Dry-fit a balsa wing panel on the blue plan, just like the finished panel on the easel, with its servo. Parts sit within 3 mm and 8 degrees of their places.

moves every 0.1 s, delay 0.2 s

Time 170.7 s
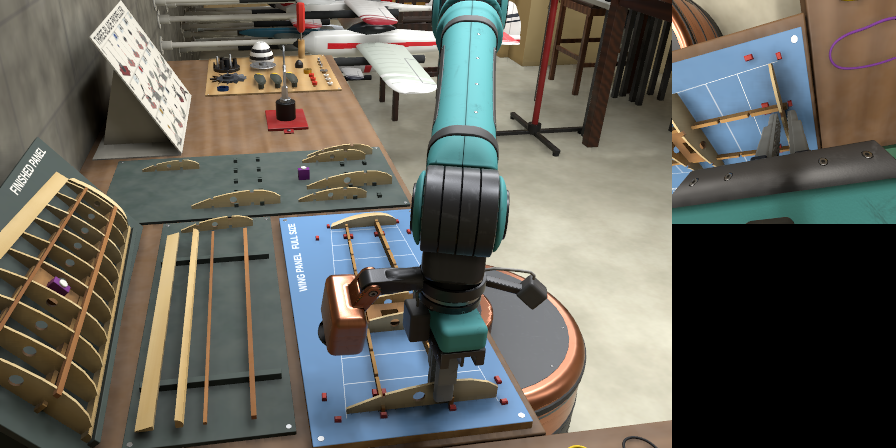C529 R530633385500600500514500401012

R500476509
R499472518500500500504
R497477531
R496487543
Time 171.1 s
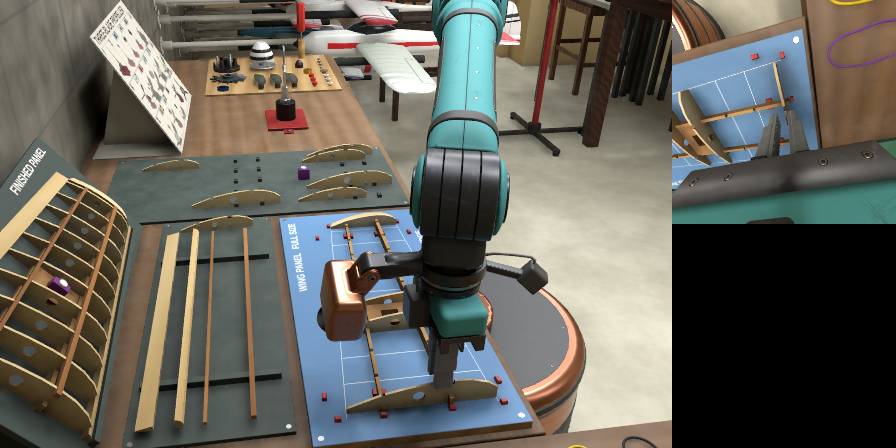C529 R530626387500600500514500401015

R495495553
R494498560
R493498564
R493498565
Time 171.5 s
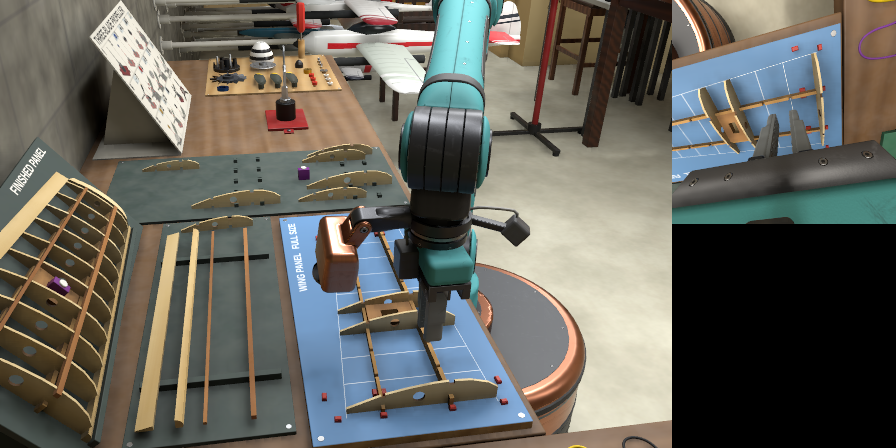C529 R528623405500600500514500401016

R493498565
R493499564
R493499564
R493499565
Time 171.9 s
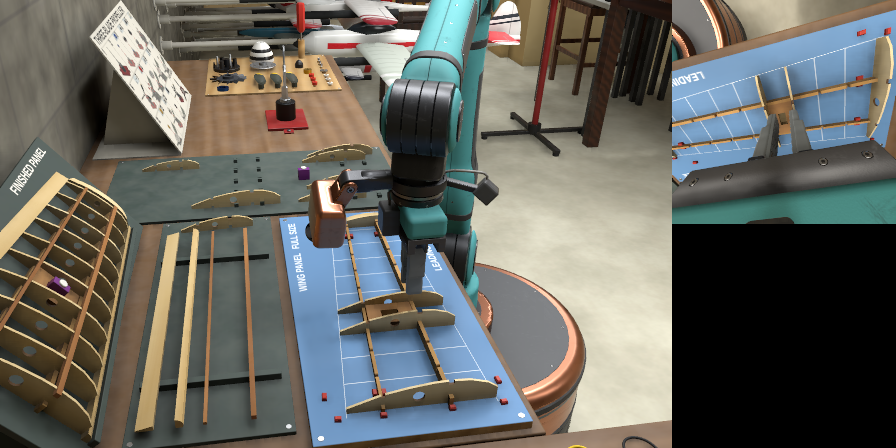C529 R524623432501600500514499401016

R493499565
R493498565
R493498565
R493498565
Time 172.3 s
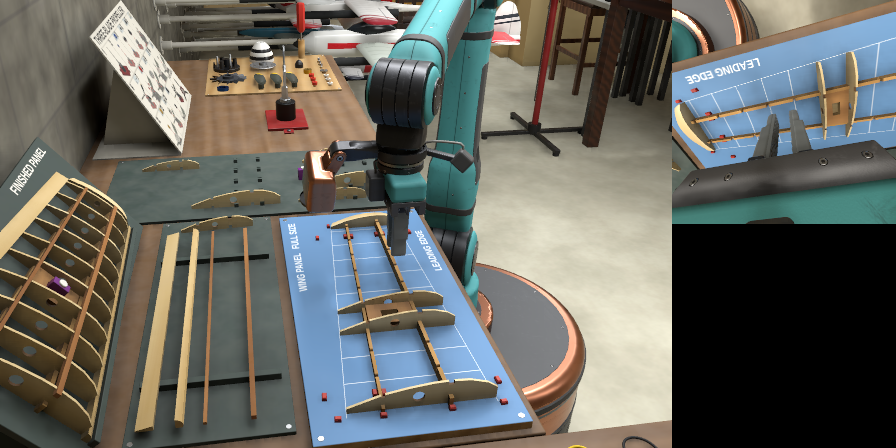C529 R522623453501600499514499401016

R493499565
R493499564
R493499564
R493499564
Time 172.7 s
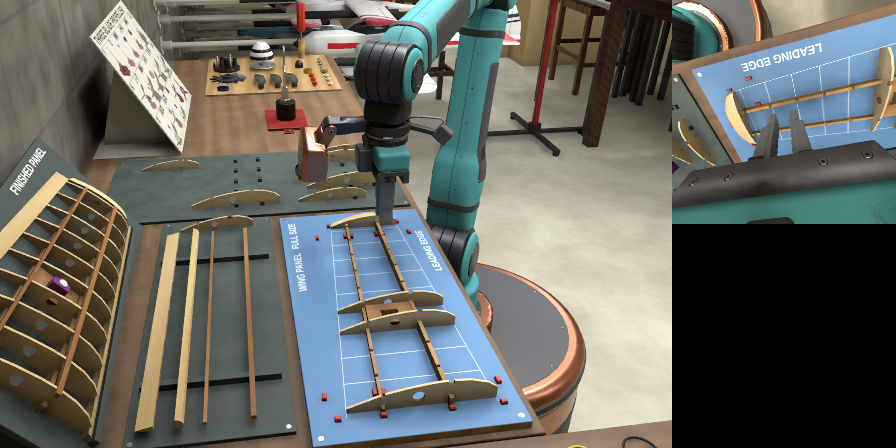C529 R519623477501600499514499401016

R493499565
R493499565
R493498563
R493498561
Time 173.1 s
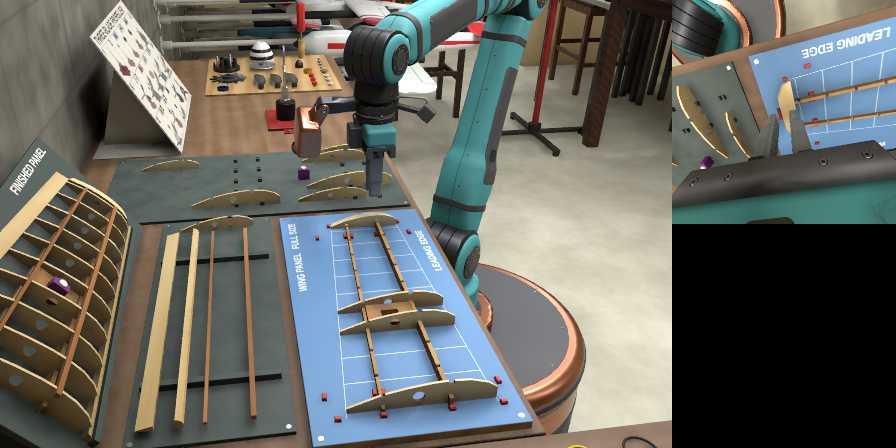C529 R516623500501600499514499401016

R493499558
R494499554
R494503547
R495508539
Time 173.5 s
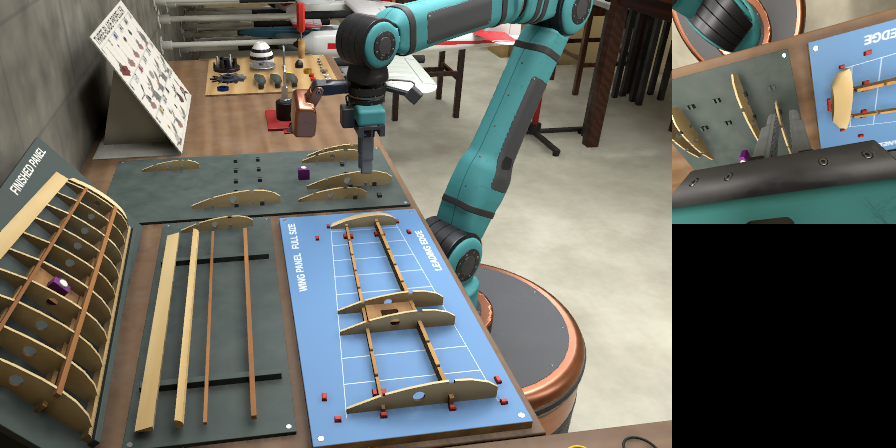C529 R514623522501600499514499401016

R496512527
R497512515
R498509506
hold
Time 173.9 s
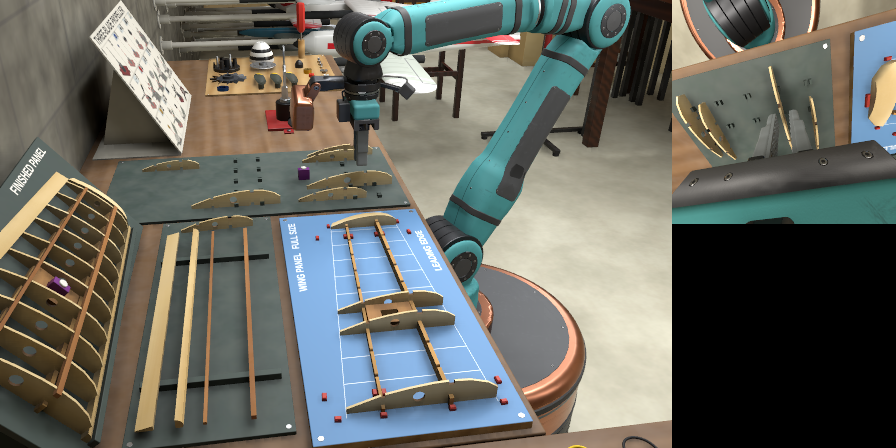C529 R513627534501600499514499401016

hold
hold
hold
R500500499
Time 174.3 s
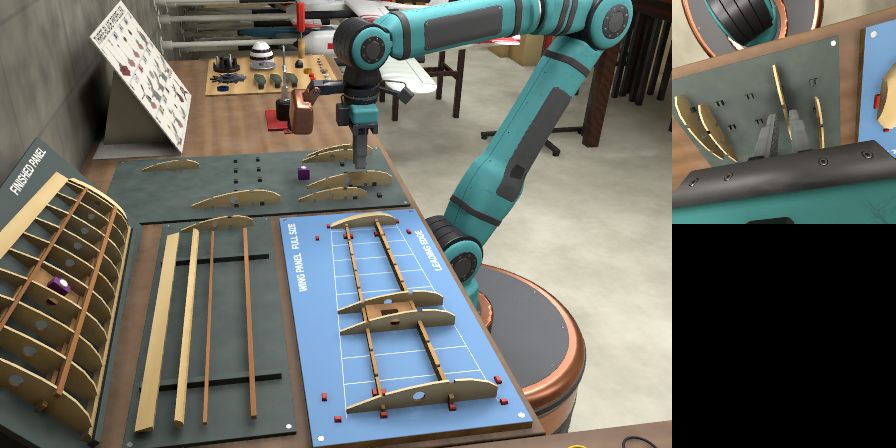C529 R512628534500600500514500401016

hold
R499501498
R499500499
hold
hold
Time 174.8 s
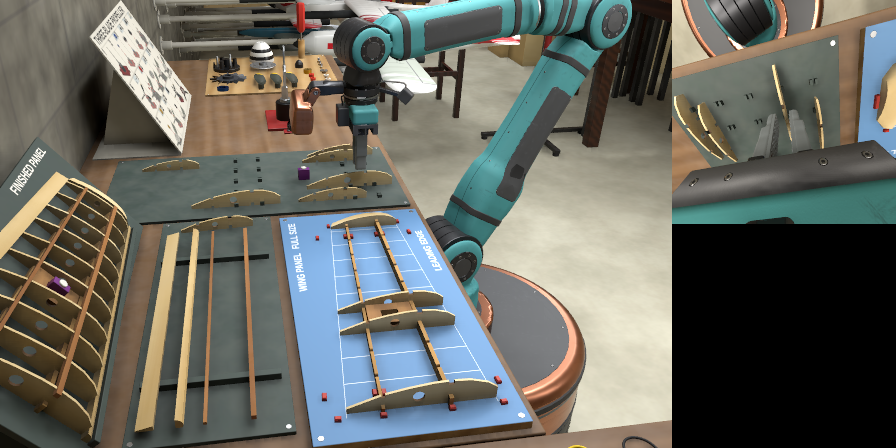C529 R512628533500600500514500401016

hold
R500506499
R500512499
R500516499
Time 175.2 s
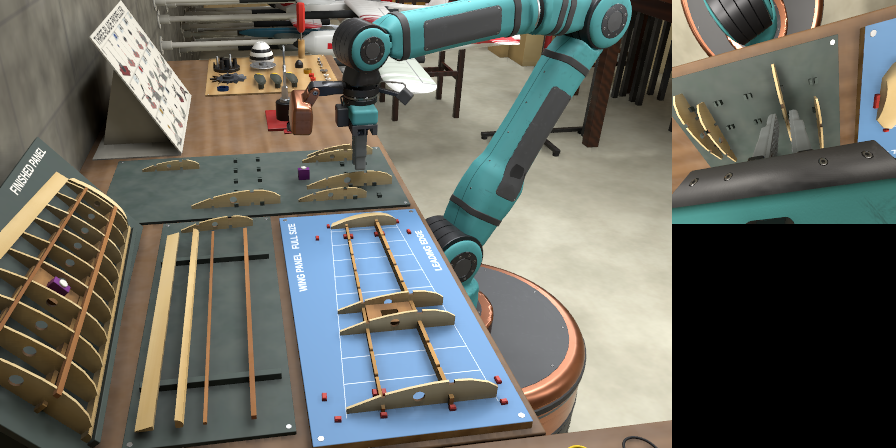C529 R512629534500600500514500401016

R500514500
R500509500
hold
hold
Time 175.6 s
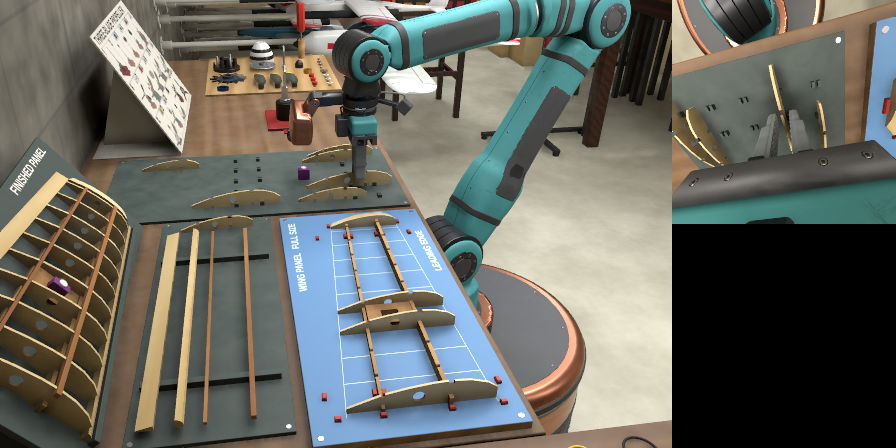C529 R512634533500600500514500401016

R500500499500500501484
hold
hold
hold
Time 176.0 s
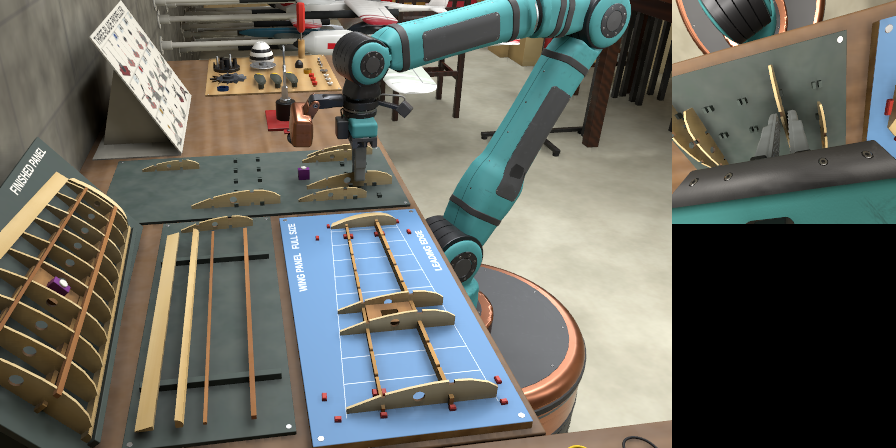C529 R512634533500600500514500401003

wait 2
R500494500
R500487500
R500476500
R500469498
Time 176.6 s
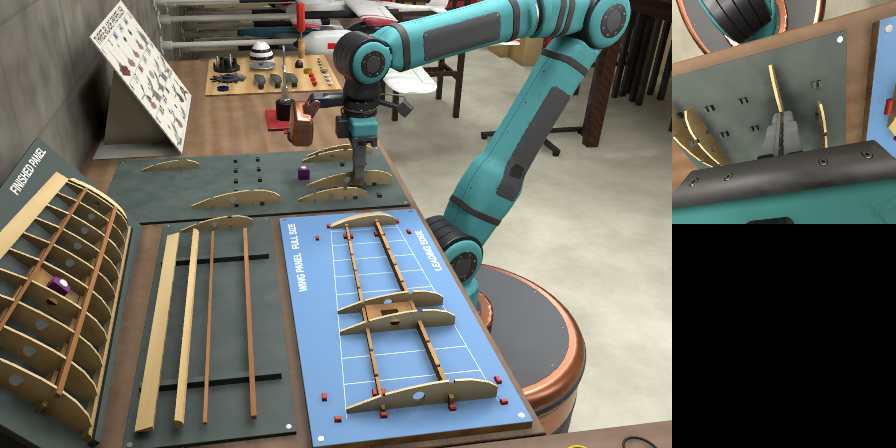C529 R512633533499600500514500401002

R501465492
R502466484
R503475471500500499500
R504487460
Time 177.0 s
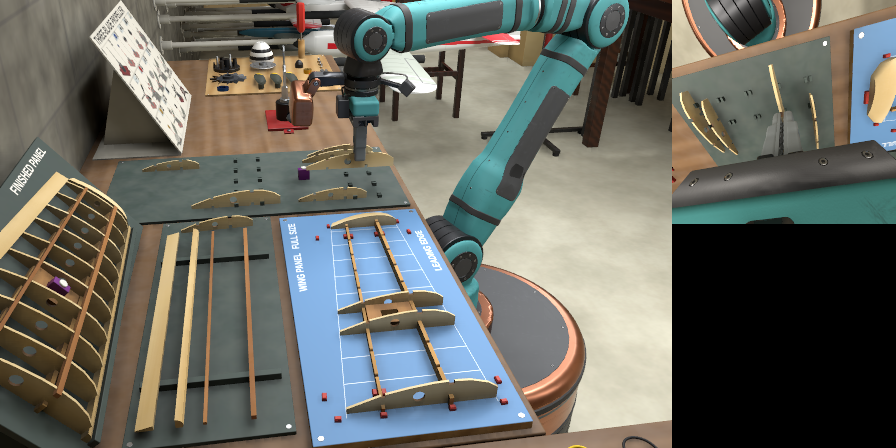C529 R513619530499600500514500401002

R506496450
R507499446
R507500442
R507500439
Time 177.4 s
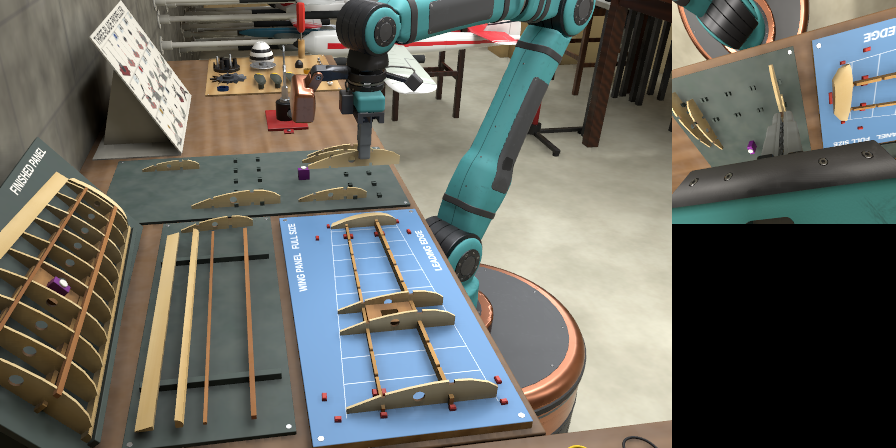C529 R514617514499600501514501401002

R508500437
R508500436
R508501436
R508500436
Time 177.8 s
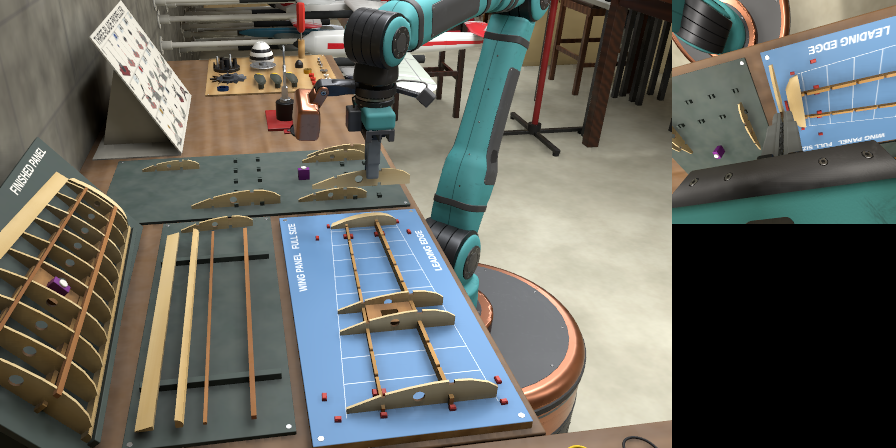C529 R517617492499600501514501401002

R508500437
R508500437
R508500437
R508500437
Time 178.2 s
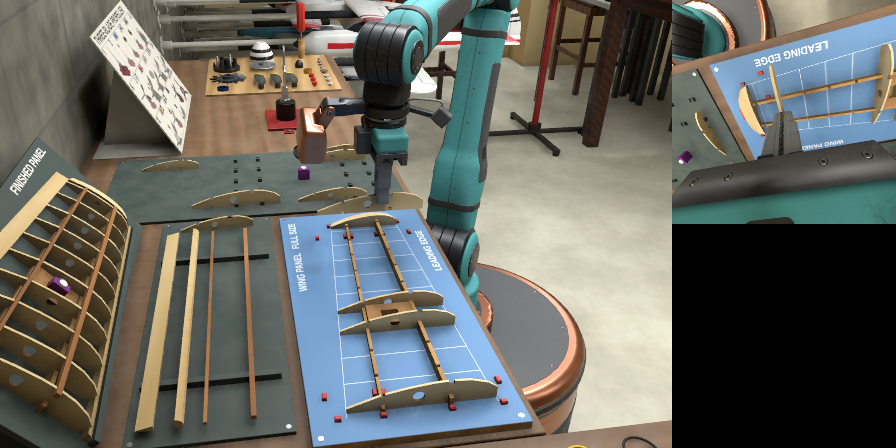C529 R520617469500600501514501401002

R508500438
R508500438
R508500437
R508500437
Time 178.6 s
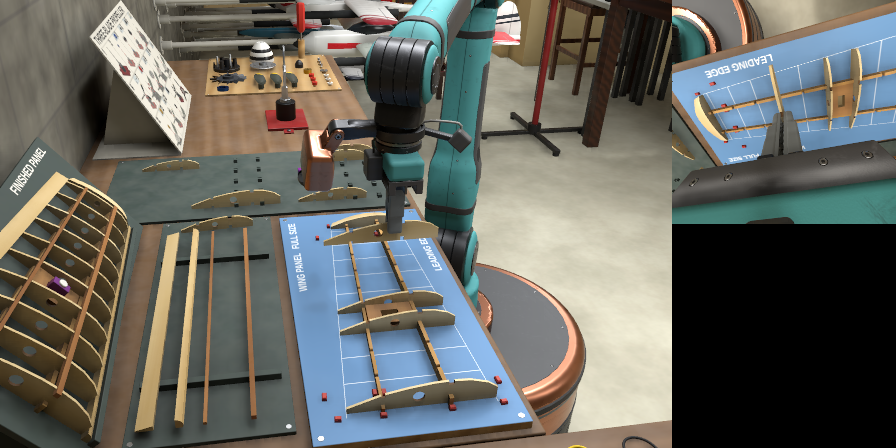C529 R522617445500600501514501401002

R508500438
R508500439
R508499440
R507499441
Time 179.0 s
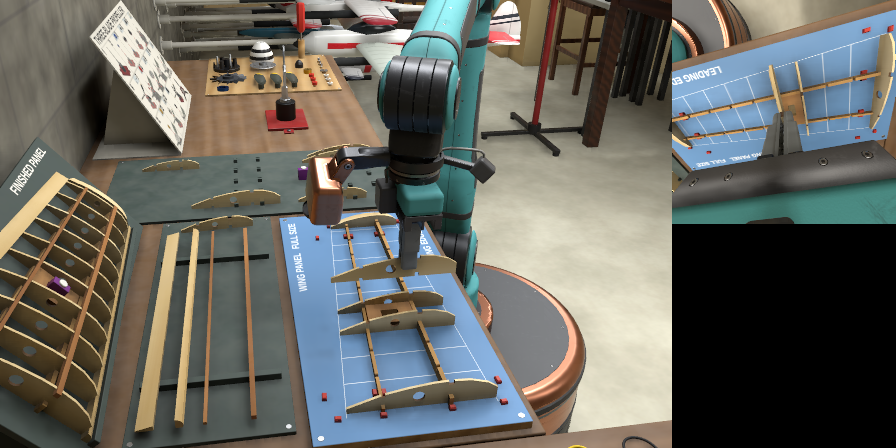C529 R525617422500600501514501401002

R507502447
R506507454
R505516468
R503524480
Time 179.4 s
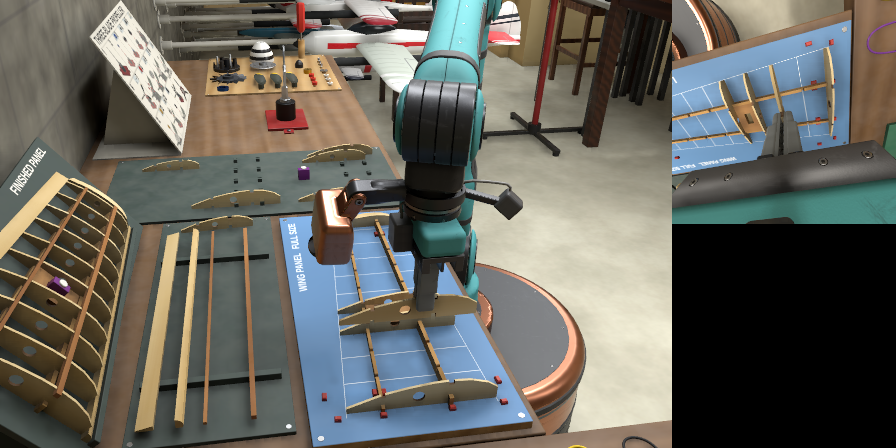C529 R528619401500600501514501401002

R502525492
R501519498
R501510501
hold
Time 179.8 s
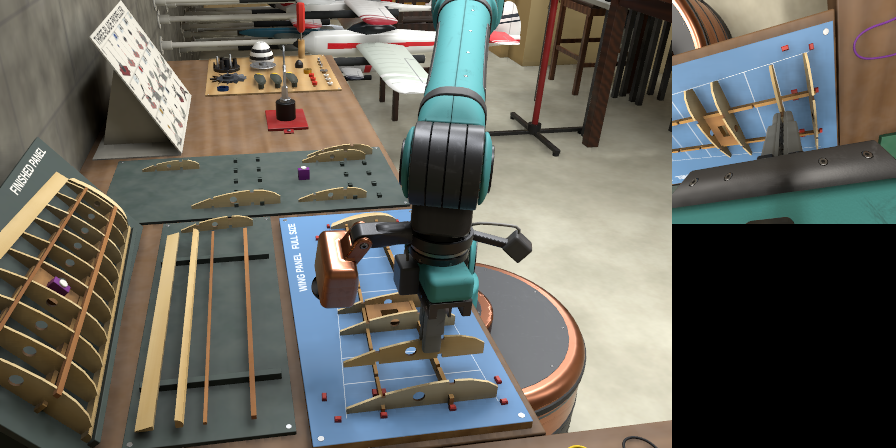C529 R528628396500600500514500401002

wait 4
R501498502
R501498503
hold
hold
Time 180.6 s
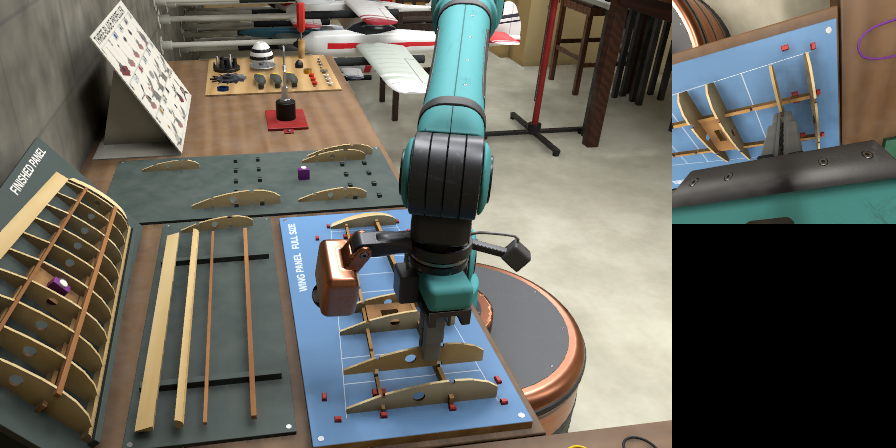C529 R528629396500600500514500401002

hold
R501502501
R501505501
R501507501
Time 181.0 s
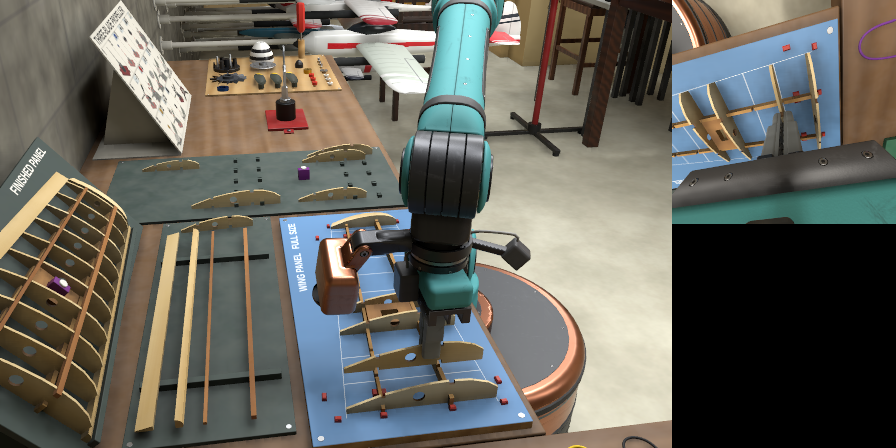C529 R528629396500600500514500401002

R501506500
R501504501
R501503501
R500503501
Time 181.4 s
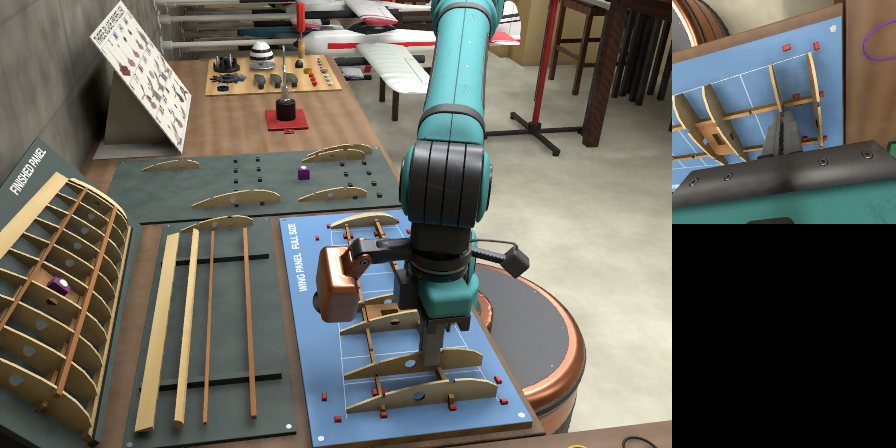C529 R529632396500600500514500401002

R500504501
hold
R501504501
hold
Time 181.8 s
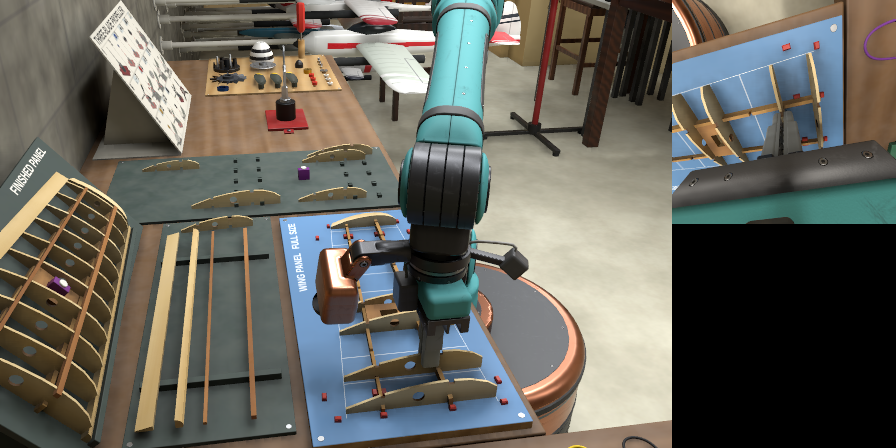C529 R528632396500600500514500401002

hold
hold
R501500501
R501496501
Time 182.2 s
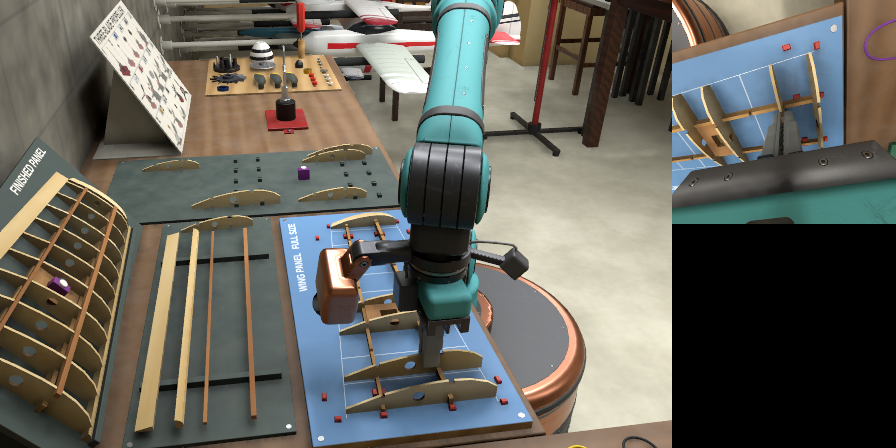C529 R528632396500600500514500401002

R501495501
hold
hold
hold
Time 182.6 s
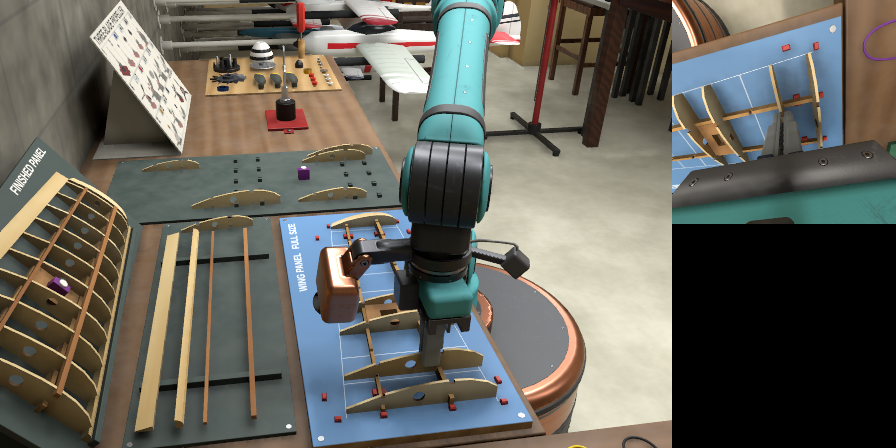C529 R529631396500600500514500401002

hold
R500500501
R500501501
R500502501
R501502501
R501503501
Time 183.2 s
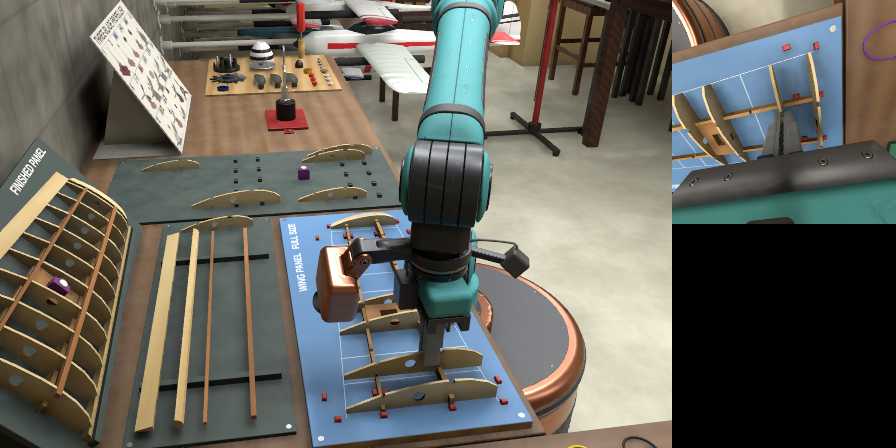C529 R528631396500600500514500401002

R501503501
R501502501
hold
hold
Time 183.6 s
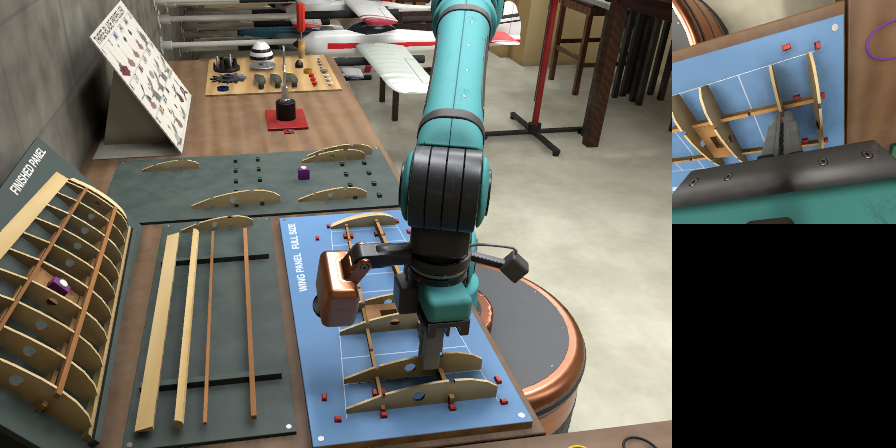C529 R528633396500600500514500401002

R501499501500500499510
hold
hold
hold
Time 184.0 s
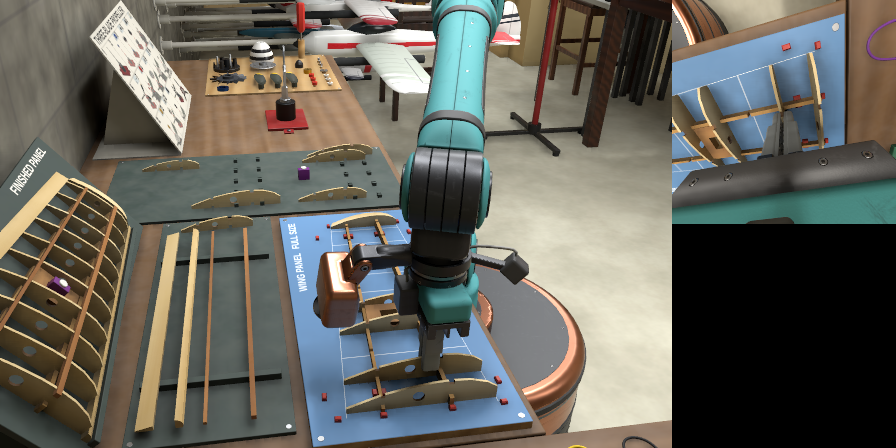C529 R529633396500600500514500401012

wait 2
R500492501
R500485502
R497476507
R493472514500500500504
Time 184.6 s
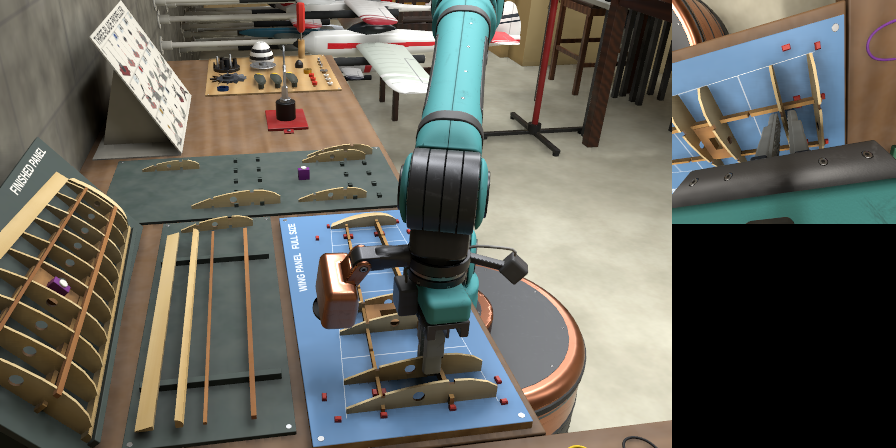C529 R528632396501600500514500401012

R486477526
R480487536
R474495546
R470497551
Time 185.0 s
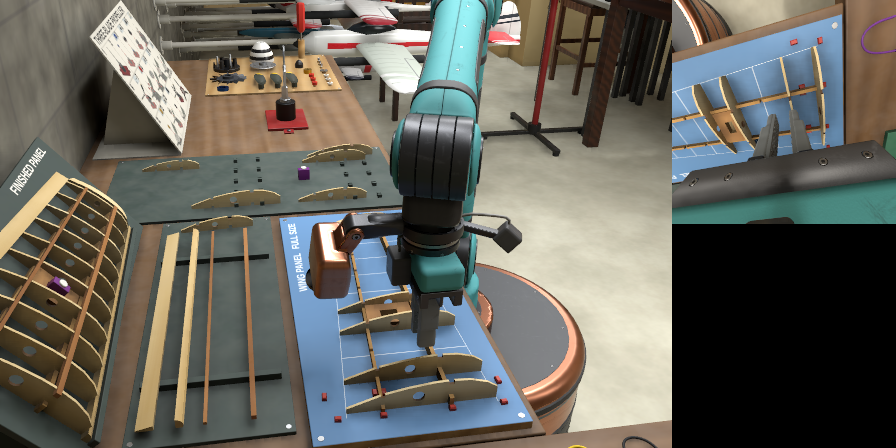C529 R525624402501600500514500401016

R469498555500500501500
R468498556
R468499556
R468499556
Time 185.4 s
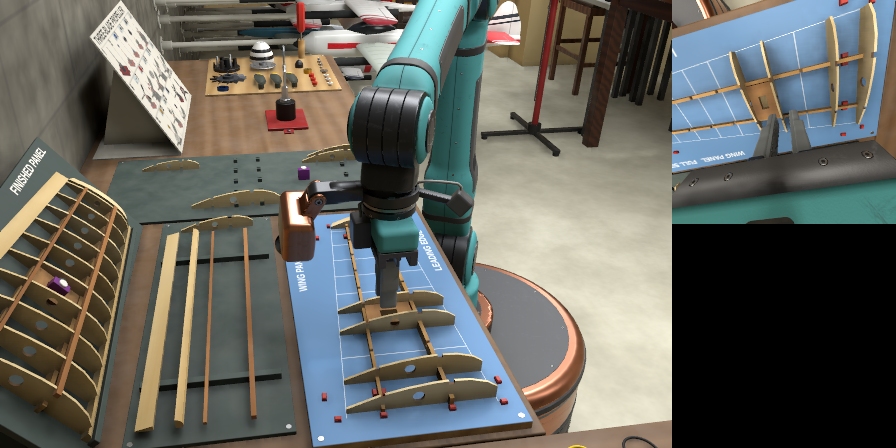C529 R514623421501600500514500401016

R468499556
R468498556
R467499556
R467499556
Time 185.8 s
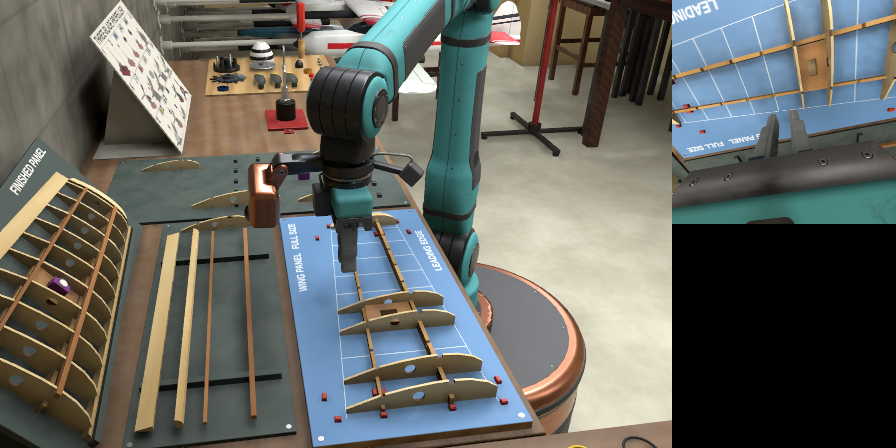C529 R502623441501600499514499401016

R467499556
R468498556
R468498556
R467499556
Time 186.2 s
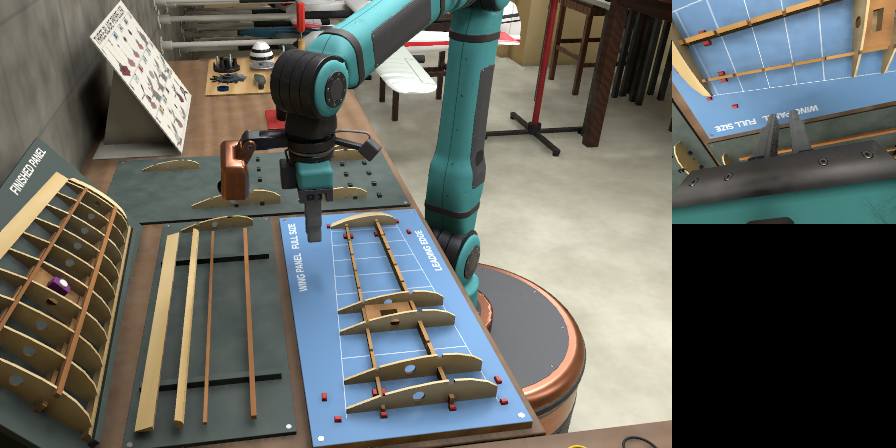C529 R489623461501600499514499401016

R467499556
R467499556
R468499556
R468499555
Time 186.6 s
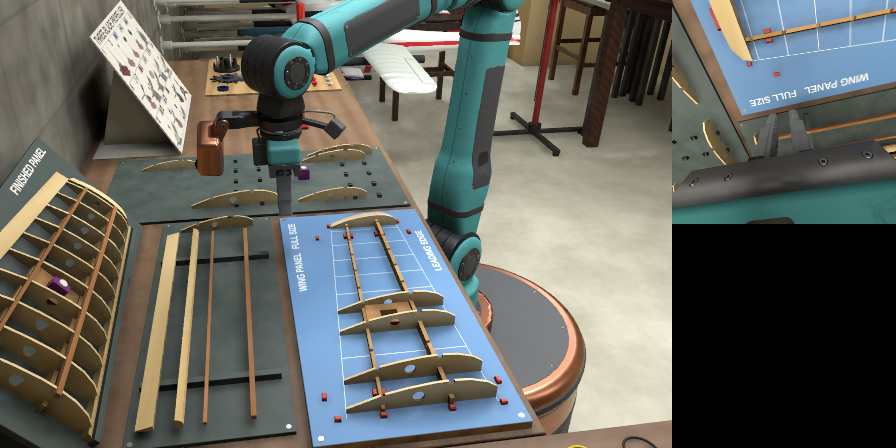C529 R477623482501600499514499401016

R469499553
R470500549
R475505541
R481510532
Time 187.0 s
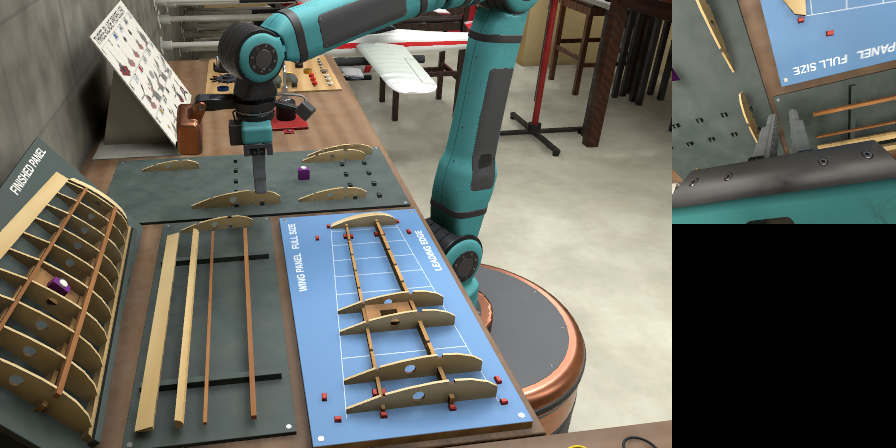C529 R465623502501600499514499401016

R489513520
R494513510
R498508503
hold
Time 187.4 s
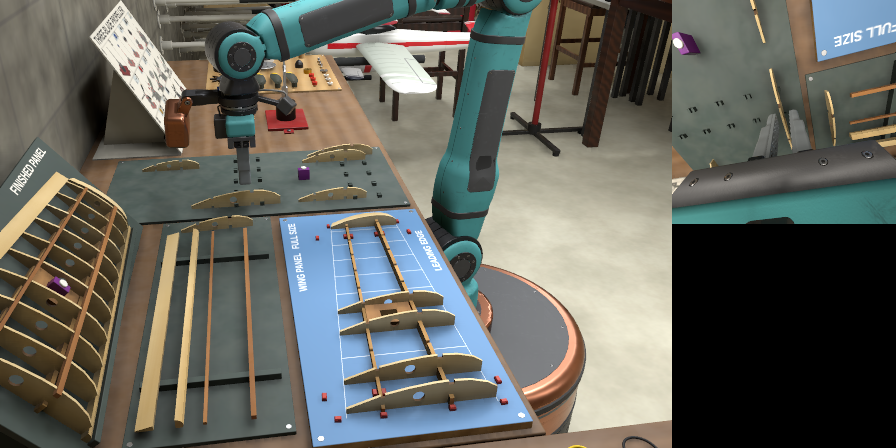C529 R459627512501600499514499401016

hold
hold
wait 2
R501500500
hold
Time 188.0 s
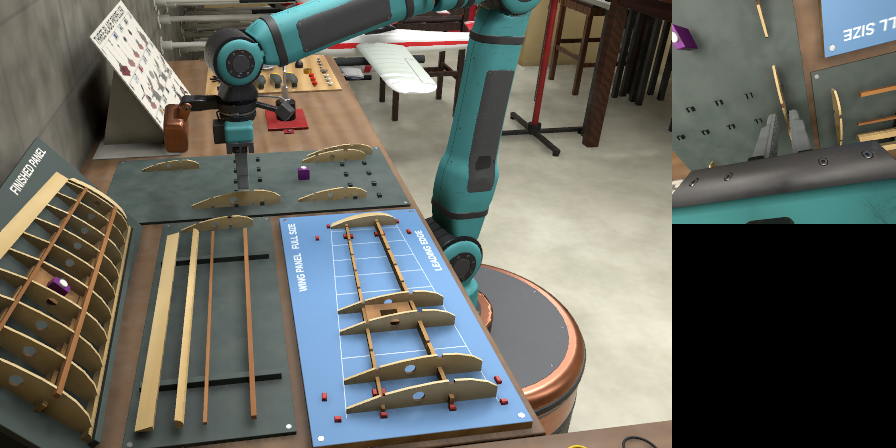C529 R458628513500600500514500401016

hold
R501499500
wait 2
R501505500
R501511500
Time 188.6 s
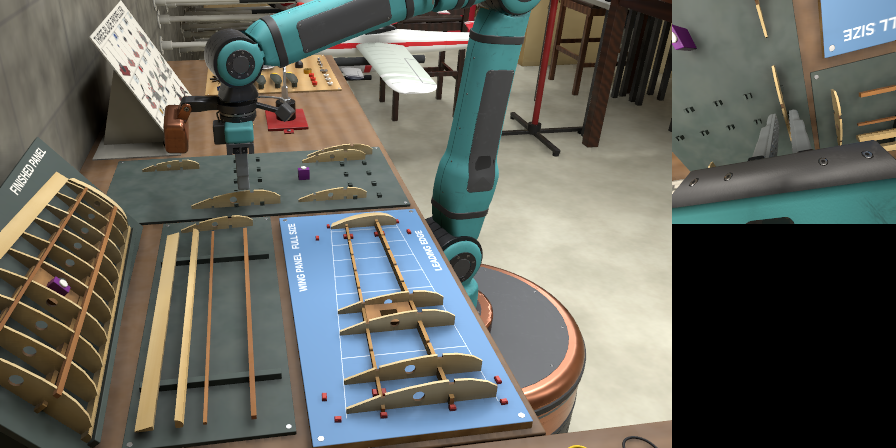C529 R458629513500600500514500401016

R501515499
R500514499
R501509500
hold
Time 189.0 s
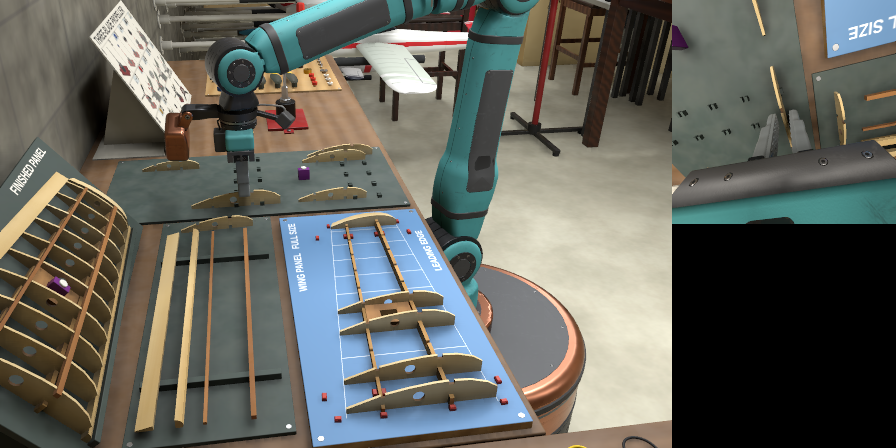C529 R458634512500600500514500401016

hold
R500499500500500501484
R500499500
hold
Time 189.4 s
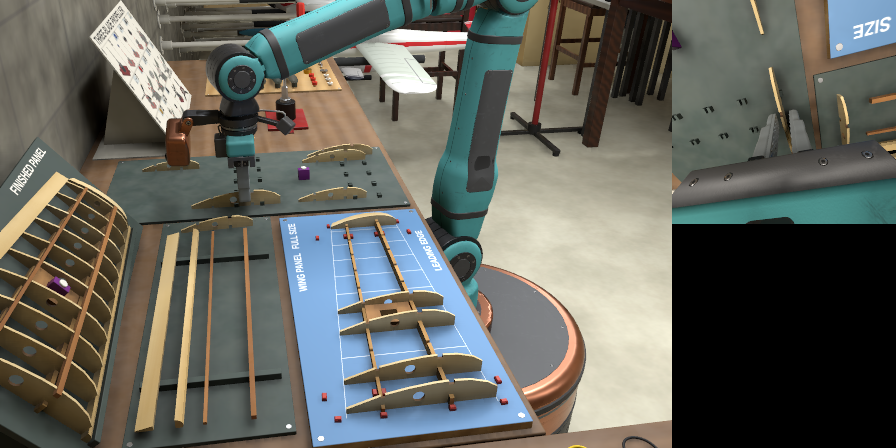C529 R458635512500600500514500401004

hold
hold
hold
R501493500
R501486500
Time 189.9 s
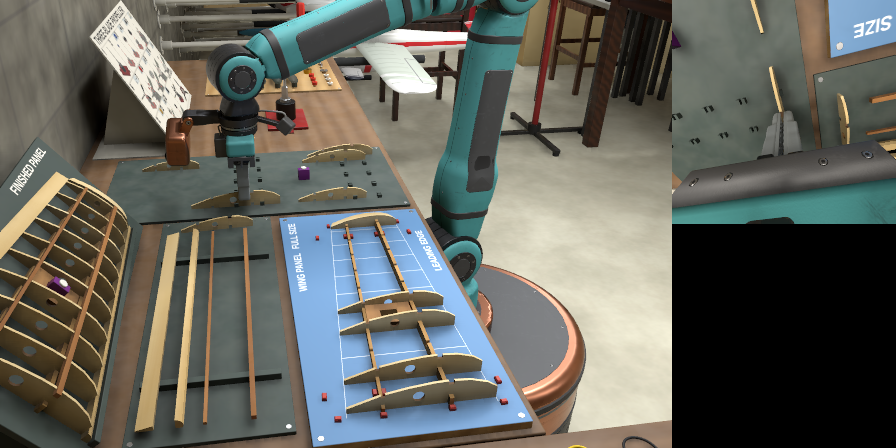C529 R458635512500600500514500401002

R501476500
R502470499
R505465495
R509465488
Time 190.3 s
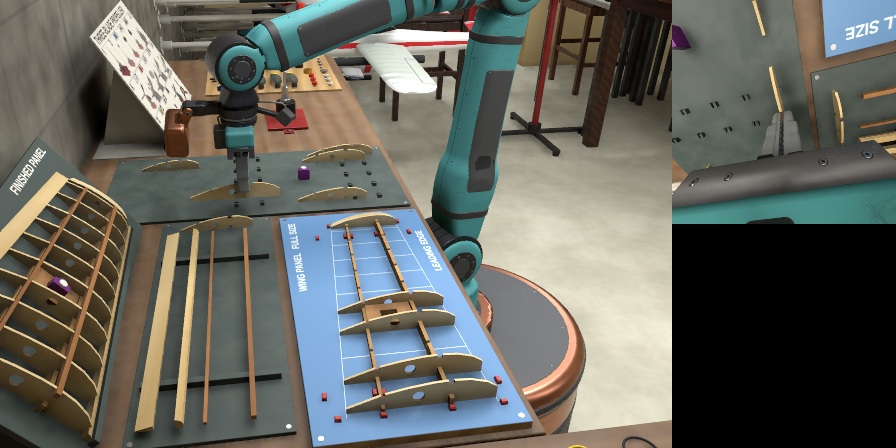C529 R458628512499600500514500401002

R516474477
R522486467
R528495458
R532498452
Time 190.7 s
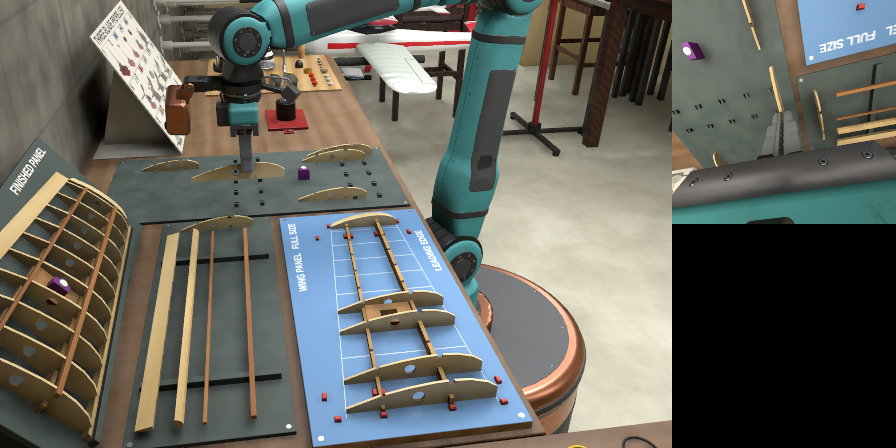C529 R463618505499600500514501401002

R535499449
R535499448499500499500
R535500448
R535500448
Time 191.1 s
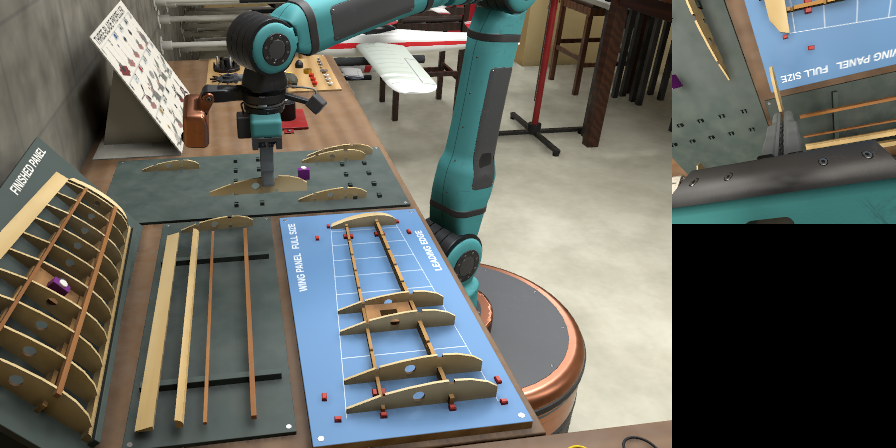C529 R475617486499600501514501401002

R535500447
R535499447
R535499447
R535500448
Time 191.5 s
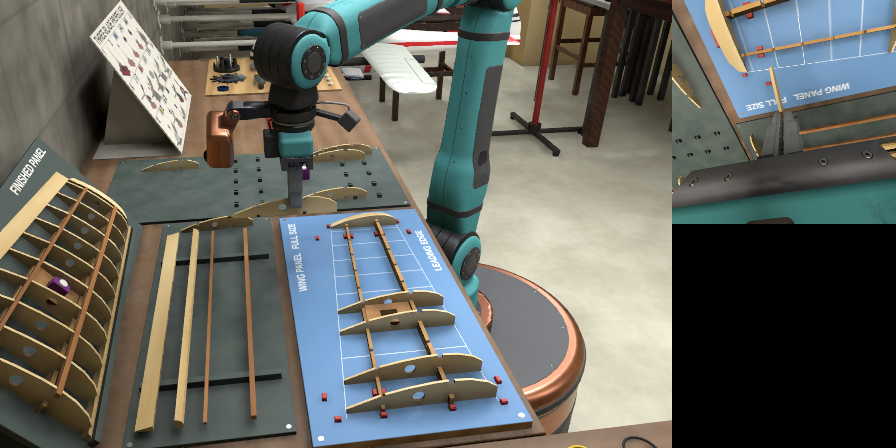C529 R489617465499600501514501401002

R535500448
R535499448
R535499448
R535499448
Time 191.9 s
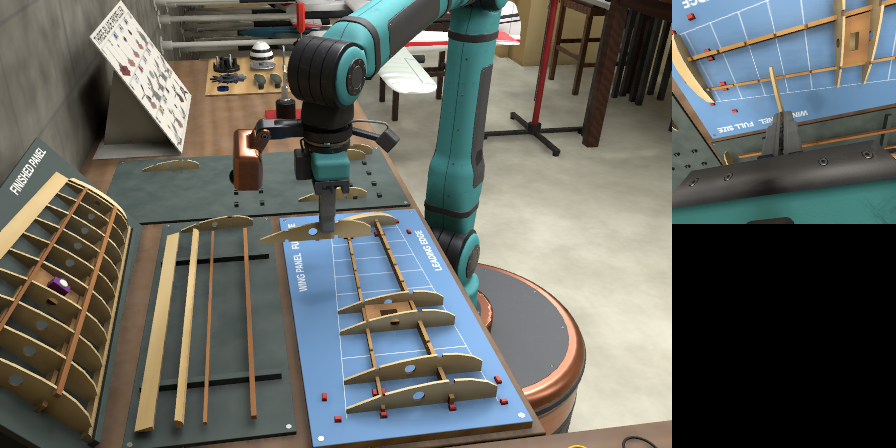C529 R501618448499600501514501401002

R535500448
R535500448
R534500449
R533500451
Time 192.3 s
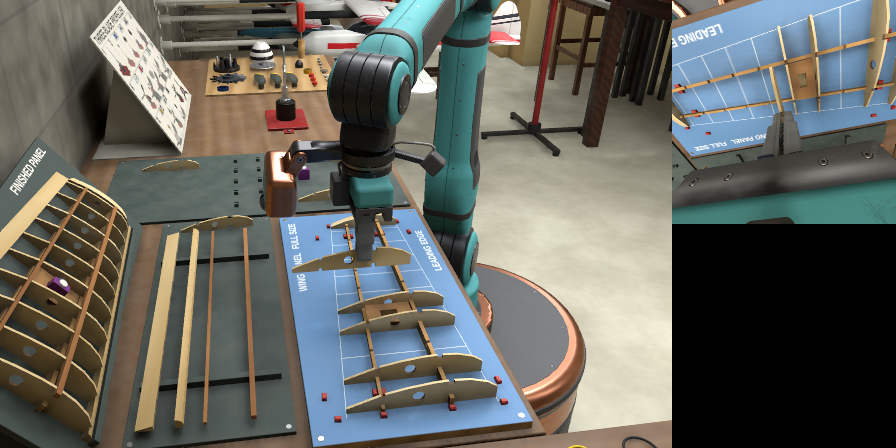C529 R513618428499600501514501401002

R530503456
R525509463
R517518475
R510525486
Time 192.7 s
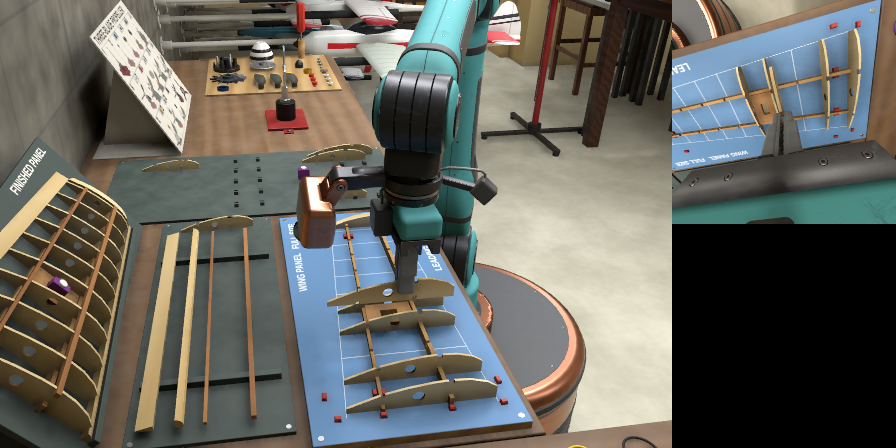C529 R524619411499600501514501401002

R504524495
R502517499
R501509501
hold
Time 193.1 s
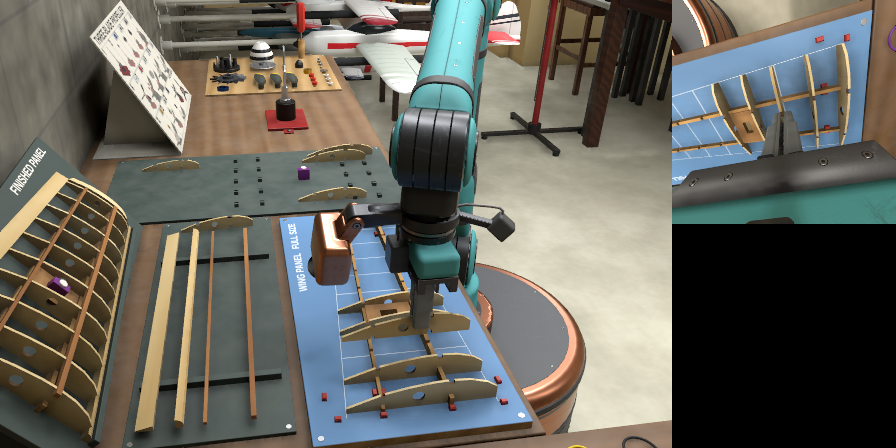C529 R527628407500600500514500401002

hold
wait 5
R500502501
R500505501
R500507501
